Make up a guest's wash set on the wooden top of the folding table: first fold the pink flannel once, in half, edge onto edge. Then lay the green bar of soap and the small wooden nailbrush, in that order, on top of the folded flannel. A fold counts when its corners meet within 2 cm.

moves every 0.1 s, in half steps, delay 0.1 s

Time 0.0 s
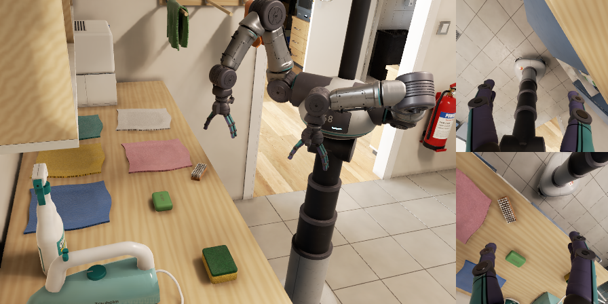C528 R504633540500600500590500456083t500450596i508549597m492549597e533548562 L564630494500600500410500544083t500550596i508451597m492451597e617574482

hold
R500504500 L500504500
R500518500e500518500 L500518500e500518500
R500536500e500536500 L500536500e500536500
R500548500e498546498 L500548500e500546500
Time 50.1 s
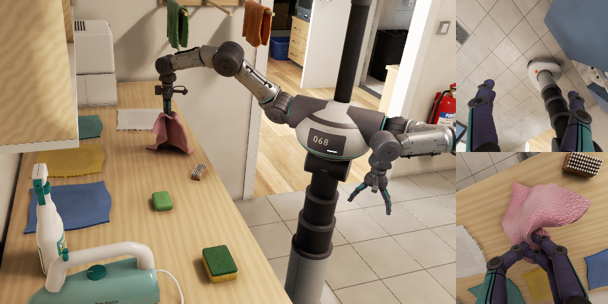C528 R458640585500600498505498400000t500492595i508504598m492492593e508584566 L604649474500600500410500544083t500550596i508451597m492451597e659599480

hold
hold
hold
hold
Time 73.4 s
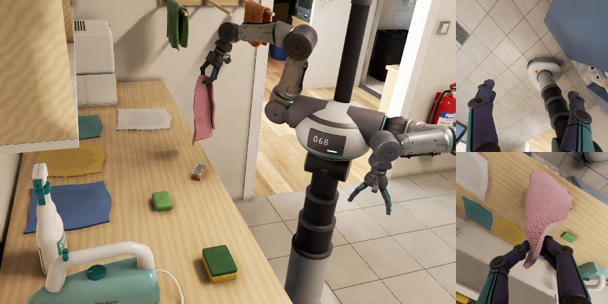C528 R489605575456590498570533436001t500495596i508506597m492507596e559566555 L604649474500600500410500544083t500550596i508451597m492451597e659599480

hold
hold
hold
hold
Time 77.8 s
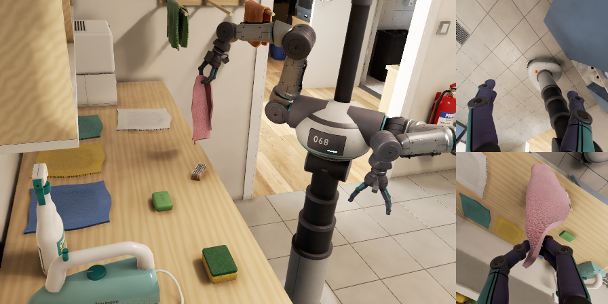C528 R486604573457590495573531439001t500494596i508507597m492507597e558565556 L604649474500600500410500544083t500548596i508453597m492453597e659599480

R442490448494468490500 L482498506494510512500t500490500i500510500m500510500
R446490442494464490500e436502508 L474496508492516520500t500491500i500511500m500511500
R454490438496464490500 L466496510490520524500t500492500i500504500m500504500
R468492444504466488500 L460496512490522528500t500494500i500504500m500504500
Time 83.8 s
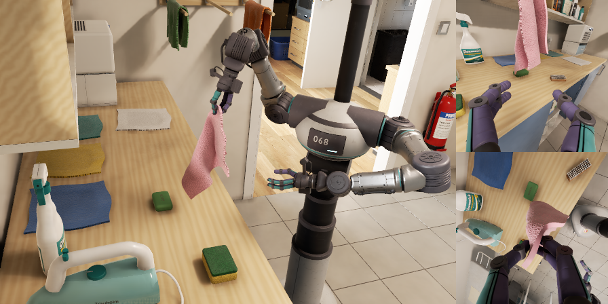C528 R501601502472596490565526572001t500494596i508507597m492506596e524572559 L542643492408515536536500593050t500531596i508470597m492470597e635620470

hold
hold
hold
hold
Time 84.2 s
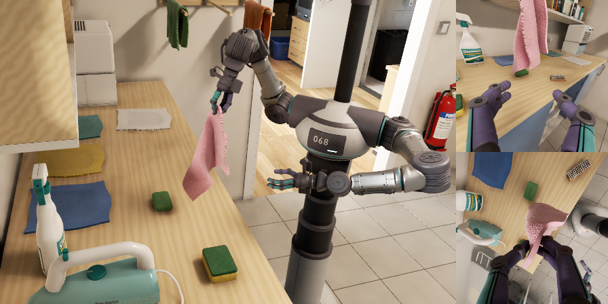C528 R501601502472596490565526572001t500494596i508507597m492506596e524572559 L542643492408515536536500593050t500531596i508470597m492470597e635620470

hold
hold
hold
hold
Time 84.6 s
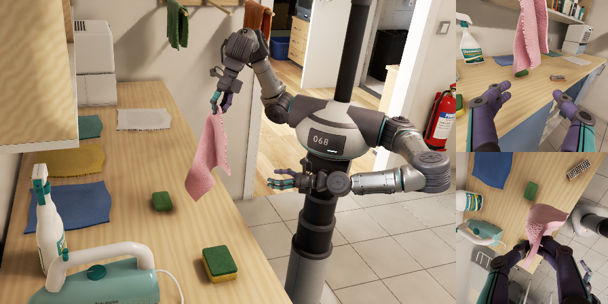C528 R501601502472596490565526572001t500494596i508507597m492506596e524572559 L542643492408515536536500593050t500531596i508470597m492470597e635620470

hold
hold
hold
hold
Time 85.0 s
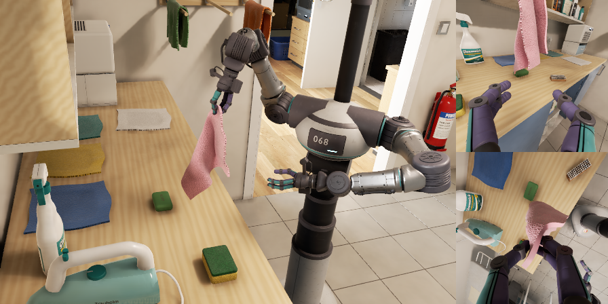C528 R501601502472596490565526572001t500494596i508507597m492506596e524572559 L542643492408515536536500593050t500531596i508470597m492470597e635620470

hold
hold
hold
hold
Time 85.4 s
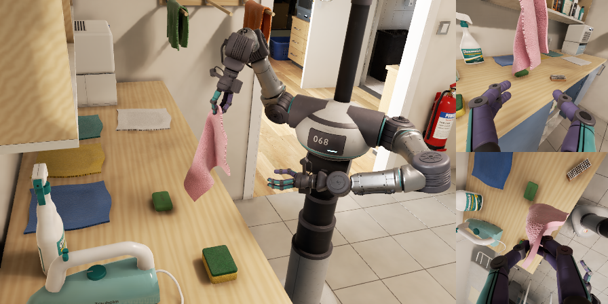C528 R501601502472596490565526572001t500494596i508507597m492506596e524572559 L542643492408515536536500593050t500531596i508470597m492470597e635620470

hold
hold
hold
hold
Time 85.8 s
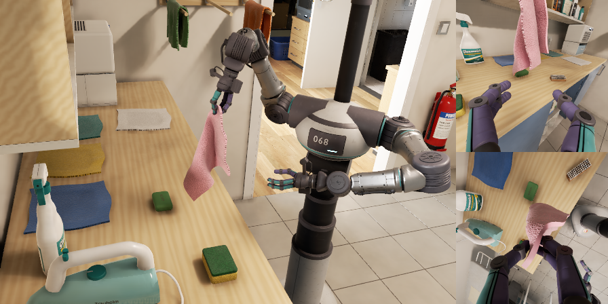C528 R501601502472596490565526572001t500494596i508507597m492506596e524572559 L542643492408515536536500593050t500531596i508470597m492470597e635620470

hold
hold
hold
hold
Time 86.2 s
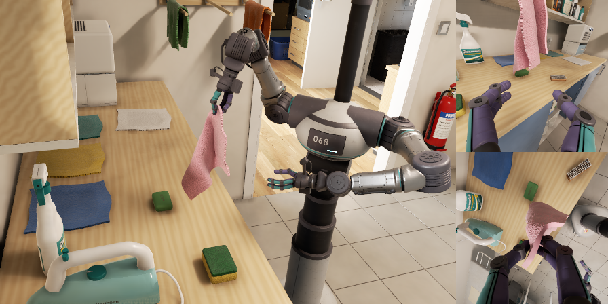C528 R501601502472596490565526572001t500494596i508507597m492506596e524572559 L542643492408515536536500593050t500531596i508470597m492470597e635620470

hold
hold
hold
hold
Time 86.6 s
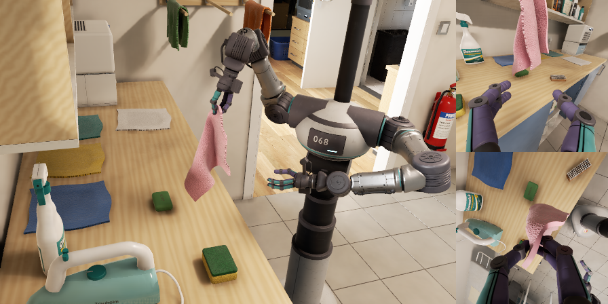C528 R501601502472596490565526572001t500494596i508507597m492506596e524572559 L542643492408515536536500593050t500531596i508470597m492470597e635620470

hold
hold
hold
hold
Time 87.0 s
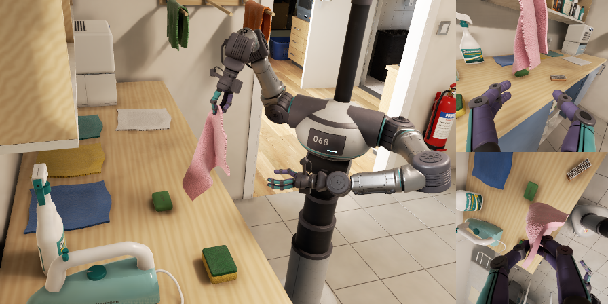C528 R501601502472596490565526572001t500494596i508507597m492506596e524572559 L542643492408515536536500593050t500531596i508470597m492470597e635620470

hold
hold
L486494518502490500500t500497500i500503500m500503500
L472490538504482498500t500494500i500506500m500506500
L462486552506474496500t500491500i500509500m500509500
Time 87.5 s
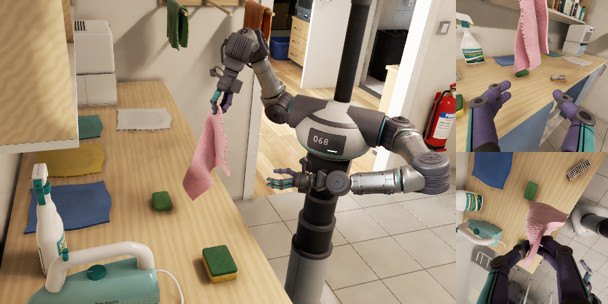C528 R501601502472596490565526572001t500494596i508507597m492506596e524572559 L541642493407515534534499594049t500531596i508470597m492470597e635623470

L456482556506466496500t500489500i500511500m500511500e438626536
L454478552508460496500t500491498i500507499m500507499e418594546
L454476554510460498500t500499500i500501500m500501500e406564552
L456480550510464498500t500499500i500501500m500501500e408542556
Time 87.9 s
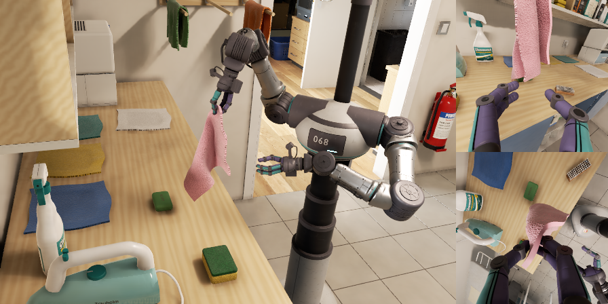C528 R501601502472596491565526572001t500494596i508507597m492506596e524572559 L532639504402516513512494599028t500520596i508480597m492480597e623647476

L458484544508466498500t500494499i500505499m500505499e414522556
L454488540506468496500t500479492i500517495m500517495e418508558
L450490538506472496500t500499500i500502500m500502500e422498560
L452490532504474498500t500505502
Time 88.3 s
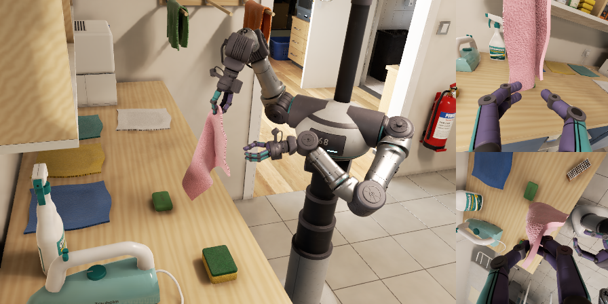C528 R501601502472596491565526572001t500494596i508507597m492506596e524572559 L524636512402517492490488599022t500516595i508483596m492483596e604653488

L460492524504478498500
L476496514i500496501m500496501
L492498506500496500500
L500500500t500501500
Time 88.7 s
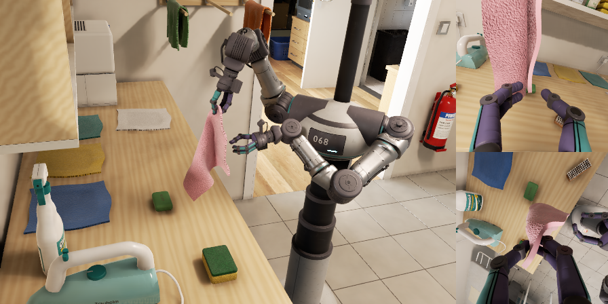C528 R501601502472596490565526572001t500494596i508507597m492506596e524572559 L515634518405520476472485595022t500517596i508484596m492484596e593651498

hold
hold
hold
hold
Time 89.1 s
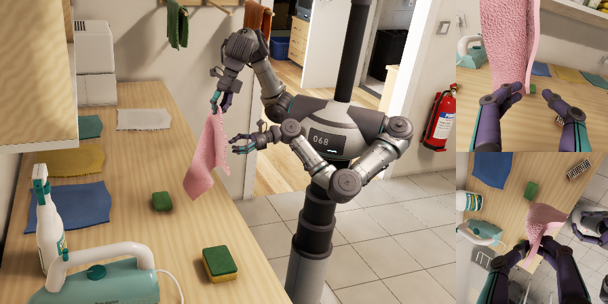C528 R501601502472596490565526572001t500494596i508507597m492506596e524572559 L514634518405520475472485595023t500518596i508483596m492483596e593651498

hold
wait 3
L492502498
L482504496
L476504494
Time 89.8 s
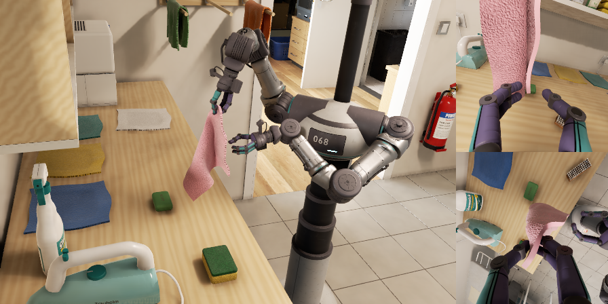C528 R501601502472596490565526572001t500494596i508507597m492506596e524572559 L514634518405520475472485595023t500518596i508483596m492483596e593651498

L476504494
L478504494
L478504494
L478504496e490482498
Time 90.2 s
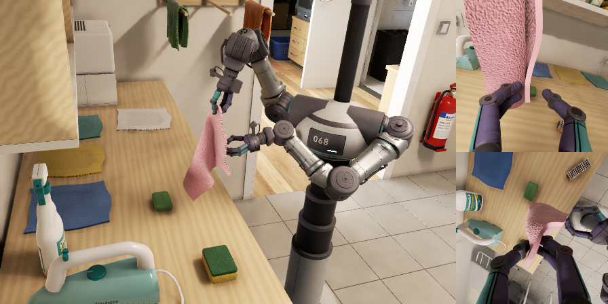C528 R501601502472596490565526572001t500494596i508507597m492506596e524572559 L509635517405520475472485595023t500518596i508483596m492483596e591650499

L480504496e490480496
L488502496
hold
hold
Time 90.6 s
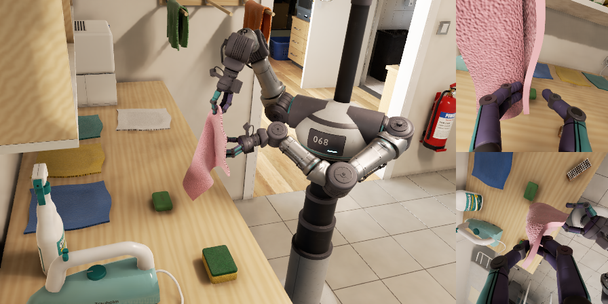C528 R501601502472596491565526572001t500494596i508507597m492506596e524572559 L505636516405520475472486595023t500518596i508483596m492483596e590647499

hold
L498500500t500497500i500503500m500503500
L498500502t500495500i500504500m500504500
L498498502i500504500m500504500
L498498502t500495500i500504500m500504500
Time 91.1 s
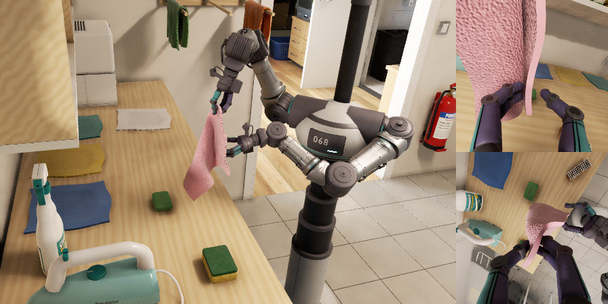C528 R501601502472596490565526572001t500494596i508507597m492506596e524572559 L504636516405520475472485595018t500515596i508485596m492485596e589647499

Lt500495500i500504500m500504500
L498500502t500495500i500504500m500504500
Lt500496500i500504500m500504500
L498500502t500497500i500504500m500504500
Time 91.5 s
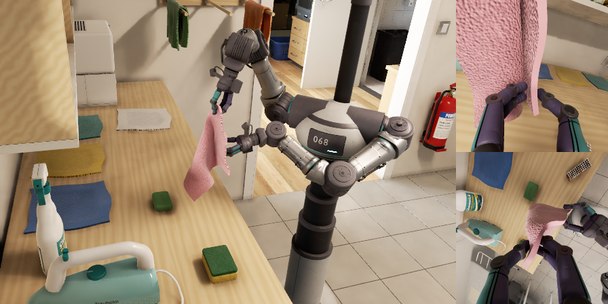C528 R501601502472596490565526572001t500494596i508507597m492506596e524572559 L504636516405520475472485595008t500509596i508490597m492490597e589646500

Lt500491496i500506498m500506498
Lt500499500i500501500m500501500
Lt500496498i500503499m500503499
Lt500486492i500511495m500511495
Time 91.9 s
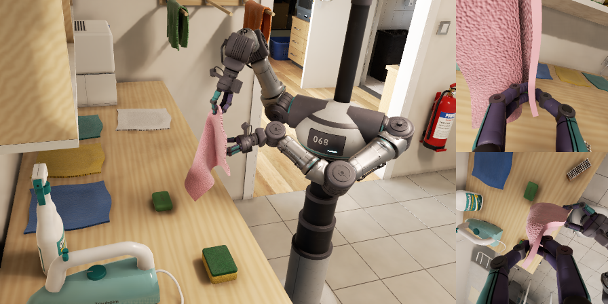C528 R501601502472596490565526572001t500494596i508507597m492506596e524572559 L504636517405520475472485595003t500507596i508493596m492492596e589646500

Lt500478484i500518490m500518490
Lt500479485
Lt500481487i500513493m500515492
Lt500482488m500514493
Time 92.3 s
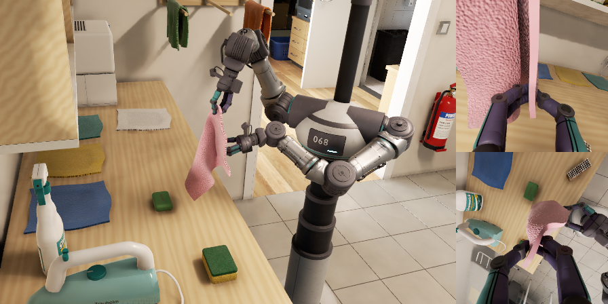C528 R501601502472596490565526572001t500494596i508507597m492506596e524572559 L504636517405520475472486595000t500504594i508497594m492494595e589646500

Lt500483489i500511494
hold
hold
hold
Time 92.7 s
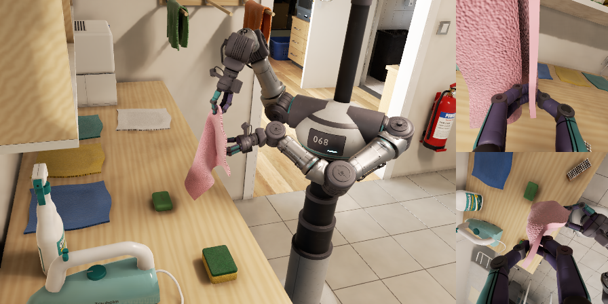C528 R501601502472596490565526572001t500494596i508507597m492506596e524572559 L504636517405520475472486595000t500504594i508496595m492494595e589646500

hold
hold
hold
hold
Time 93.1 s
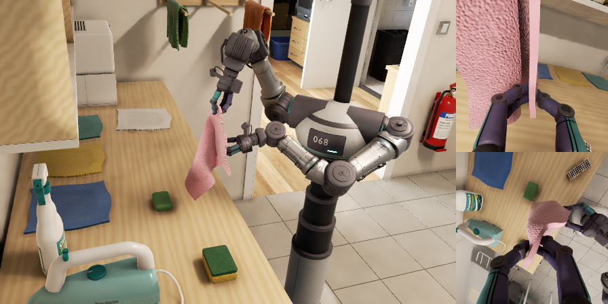C528 R501601502472596490565526572001t500494596i508507597m492506596e524572559 L504636517405520475472486595000t500504594i508496595m492494595e589646500

hold
hold
hold
hold
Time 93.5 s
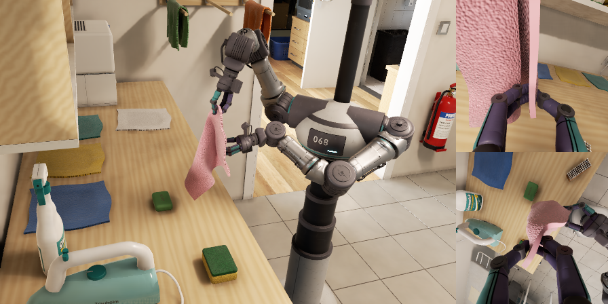C528 R501601502472596490565526572001t500494596i508507597m492506596e524572559 L504636517405520475472486595000t500504594i508496595m492494595e589646500

hold
R500500498496510500500 L504498500496504496500
R500502496494522500500 L508498500494506494500
R500502494492528498500 L512496500490508492500
R498504492490532498500 L516496502488508490500
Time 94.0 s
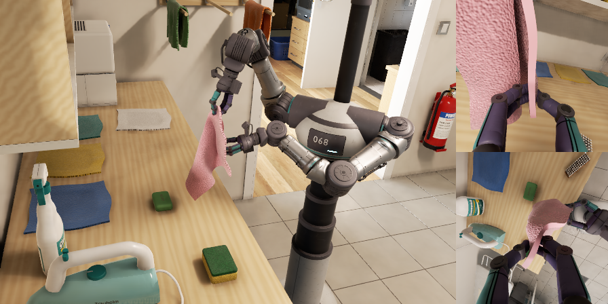C528 R501601501471595491572528564002t500494596i508507597m492506596e525572558 L505636517405522477474489596000t500504594i508496595m492494595e589646499

R496504494488536500500 L518496502488510490500
R496506494486540500500 L520496500488512488500i500511495
R494506496484544498500 L522494496484512488500
R490506496482548498500 L526492494482512486500m500513494
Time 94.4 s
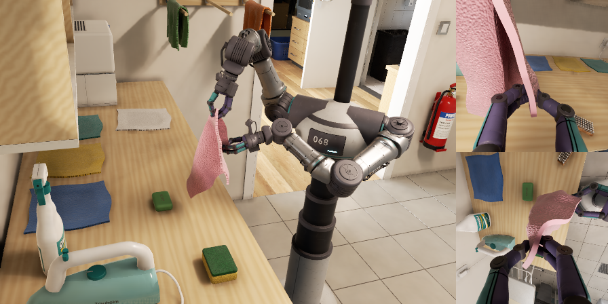C528 R500602500469595490586532539002t500494596i508507597m492507596e527571557 L509635517406527482482500598000t500504594i508496595m492494595e591643494

R488508500482552498500 L528492492482514484500t500484490
R488508502482554496500 L532492488482516484500i500510495
R488508506480556496500 L534492484480516484500t500485491m500512494
R488510512478558498500 L534492478480516484500e528474468
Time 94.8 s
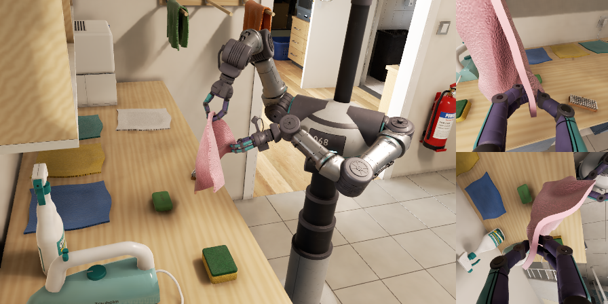C528 R497604500467594489594533499002t500494596i508507597m492507596e528570557 L515634515407536488493515599000t500504594i508496595m492494595e595637488

R488510518476560498500 L532490472480518482500t500486491i500509495e530474470
R490510522474562496500 L532490468478518480500t500486492m500511495
R494512528472566496500e508492528 L528490462476518480500
R500514532474566496500e464512546 L524490458476518480500
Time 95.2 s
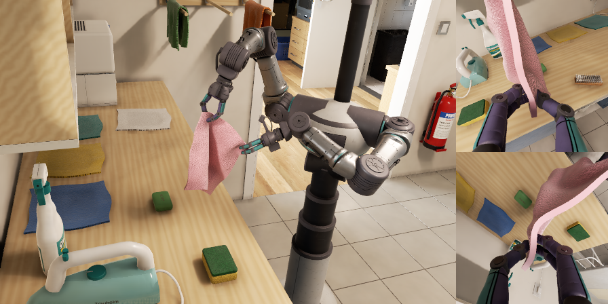C528 R495607503464593488584526453002t500494596i508507597m492507597e531568560 L522632508412546493508531595000t500504594i508496595m492494595e601631481

R506514534474566494500e422534558 L518488454476520480500t500487492
R508512536470568496500e418544556 L512488452476520480500t500488493i500509496
R514512536468568496500e436544546 L506488454476520480500i500508496m500510496
R522512534468568496500e452538536 L502488456476520482500m500509496
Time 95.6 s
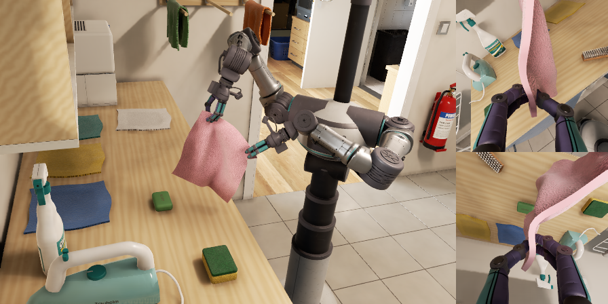C528 R496609510462591487557513419002t500494596i508507597m492507597e519574570 L525630500418556495524543587000t500504595i508496595m492494596e607623477

R526512530468568494500e464532528 L498488458476518482500t500489494i500508496
R528514526468566494500e474526520 L496488462476518480500i500507497m500509496
R530514522470564494500e482520514 L494488468476520480500t500490495
R530514518470564494500e488514510 L494488472478520482500i500507497m500508497
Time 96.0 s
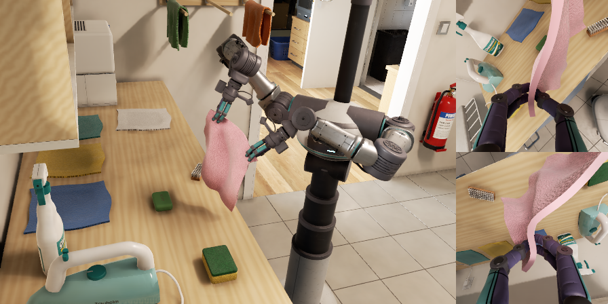C528 R502612517458589485507487401002t500494596i508507597m492507597e511581577 L525628490427568495545553572000t500504595i508495596m492494596e607617477

R528514514470562494500e486516504 L494488476478518482500t500491495i500506497
R526514510470558494500e480522498 L496488480478516482500m500508497
R520514508470554494500e478524492 L500488484480516484500t500492496i500505498m500507497
R516514506470552494500e480522490 L502488486480516484500t500493497i500504498m500506498
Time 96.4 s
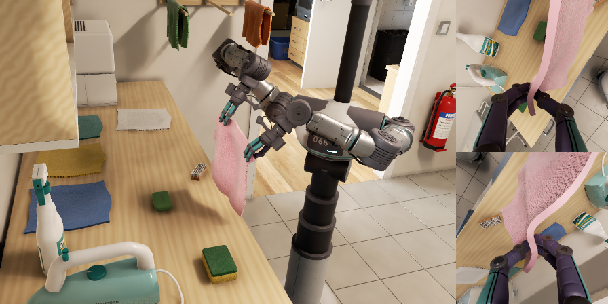C528 R507615519455588485465467413002t500494596i508506597m492507597e508584577 L524625485436576493560556557000t500505595i508495596m492493596e603612480

R514512504472550494500e488512492 L504490488482514484500t500494497
R514512502474548494500e498502496 L504490490482514486500m500506498
R512510502476544496500 L504490492484512488500t500495498i500504499m500505498
R512510502478538496500e500500496 L504490492486512488500i500503499
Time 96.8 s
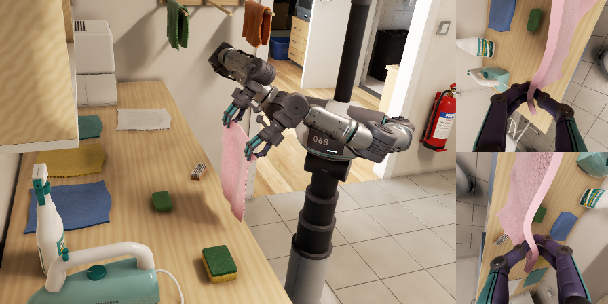C528 R510618520453587484436454439001t500494596i508506597m492507597e505587576 L524623482443581489572556542000t500505595i508494596m492493597e601608483

R510508500480534496500e494506492 L504490492486510488500t500496498
R506508500482532496500e494506494 L504492494488510490500i500503499m500504498
R506508500484528496500 L504492496490508492500t500497499i500502499m500503499
R506506500486522496500 L504494498492506494500t500498499
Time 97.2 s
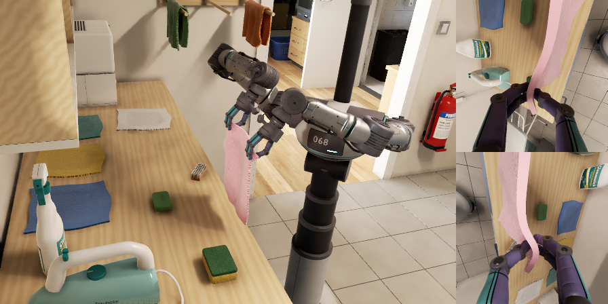C528 R512620520451586484422449463001t500494596i508506597m492507597e505588575 L525622481449585485579553531001t500505596i508494596m492493597e599605485

R504504500492514498500 L504496498494504496500t500497499
L502498500
hold
hold
